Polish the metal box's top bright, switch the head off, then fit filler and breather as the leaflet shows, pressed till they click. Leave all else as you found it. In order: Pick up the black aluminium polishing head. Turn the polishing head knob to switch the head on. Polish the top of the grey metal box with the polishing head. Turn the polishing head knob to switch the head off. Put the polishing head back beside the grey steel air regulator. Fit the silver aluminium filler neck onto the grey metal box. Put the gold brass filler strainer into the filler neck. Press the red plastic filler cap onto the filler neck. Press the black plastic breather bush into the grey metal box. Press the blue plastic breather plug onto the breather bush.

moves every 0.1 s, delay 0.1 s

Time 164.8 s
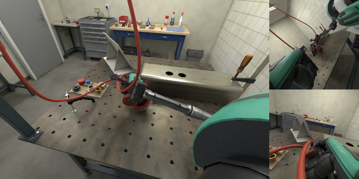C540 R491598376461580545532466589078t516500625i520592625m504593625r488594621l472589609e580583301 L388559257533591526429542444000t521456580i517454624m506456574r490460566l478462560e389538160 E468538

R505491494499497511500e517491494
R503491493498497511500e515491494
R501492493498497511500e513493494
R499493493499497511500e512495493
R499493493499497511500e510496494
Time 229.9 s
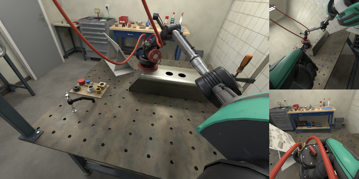C540 R527566439443577530545499589077t520505624i521597624m503597625r487594622l473588610e567557325 L387557257532591527429542444000t521456580i517453624m506456575r490460566l478462560e389538161 E468538

R500504505
R500505505
R500505504
R502504502
R503504500
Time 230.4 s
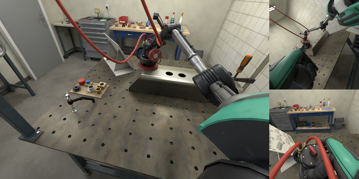C540 R527566441443577530545499589077t520505624i521597624m503597625r487594622l473588610e565555326 L387557257532591527429542444000t521456580i517453624m506456575r490460566l478462560e389538161 E468538

R505504499
R505505498
R505504498
R504504499
R503504499
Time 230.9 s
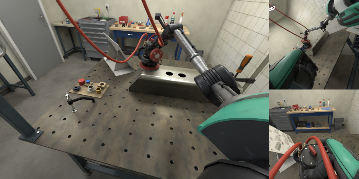C540 R530566441443577530545499589077t520505624i521597624m503597625r487594622l473588610e566556325 L387557257532591527429542444000t521456580i517453624m506456575r490460566l478462560e389538161 E468538

R504504499
R504504499
R505504499
R505504499
R504504499
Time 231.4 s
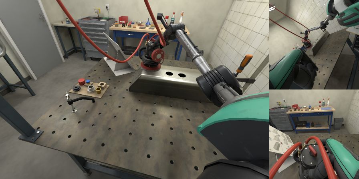C540 R532566441443577530545499589077t520505624i521597624m503597625r487594622l473588610e568556325 L387557257532591527429542444000t521456580i517453624m506456575r490460566l478462560e389538161 E468538

hold
hold
hold
R499504500
R501504500
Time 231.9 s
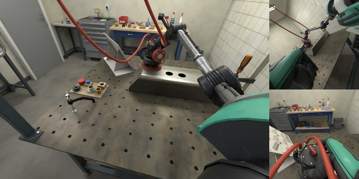C540 R533566440444577530545499589077t520505624i521597624m503597625r487594622l473588610e569556324 L387557257532591527429542444000t521456580i517453624m506456575r490460566l478462560e389538161 E468538

R504504499
R506504498
R508504498
R509505498
R509504499499500501500
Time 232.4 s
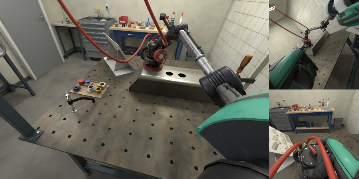C540 R536567440443577530545499589077t520505624i521596624m503597625r487594622l473588610e571556324 L387557257532591527429542444000t521456580i517453624m506456575r490460566l478462560e389538161 E468538

R509504499
R509504499498500500500
R509503499498501500500
R509504498
R509504498499500501500
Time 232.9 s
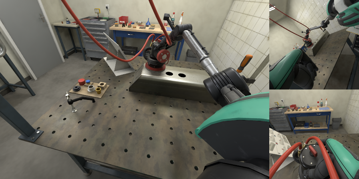C540 R541567439444577531547499588077t520505624i521597624m503597625r487594622l473588610e574557322 L387557257532591527429542444000t521456580i517453624m506456575r490460566l478462560e389538161 E468538

R510503498499501501500
R509503499
R509503499498500500500
R509503499498500500500
R509503498
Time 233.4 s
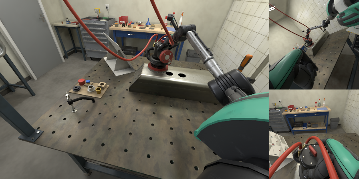C540 R546567438445577532549499587077t520504624i521596624m503597625r487593622l473588610e577557321 L387557257532591527429542444000t521456580i517453624m506456575r490460566l478462560e389538161 E468538

R509504498499501501500
R509503499
R509503499
R509504499499500500500
R509503499499501500500
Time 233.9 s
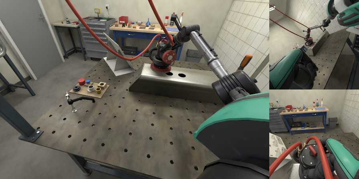C540 R551567437446577534551499586077t520504624i521596624m503597625r487593622l473588610e580557319 L387557257532591527429542444000t521456580i517453624m506456575r490460566l478462560e389538161 E468538

R509503499498501501500
R509503499
R509503498499500501500
R509503498499501500500
R509503499
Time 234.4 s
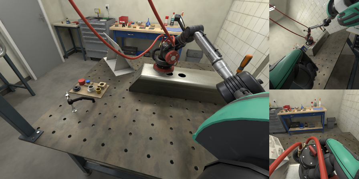C540 R555567435447577535554499584077t520504624i521596624m503597624r487593622l473588610e583557317 L387557257532591527429542444000t521456580i517453624m506456575r490460566l478462560e389538161 E468538

R509503499499500501500
R510503499499500501500
R509504499499501501500
R509503499
R509503498
